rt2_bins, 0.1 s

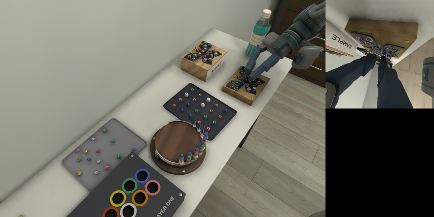R 350 -474 60, 49 71 -51, -82 57 0, 10. Base. Camera 410 145 565, 25 -58 -78, -92 -39 0

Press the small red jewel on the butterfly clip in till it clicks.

0 128 128 126 128 128 128 226 128 128 128
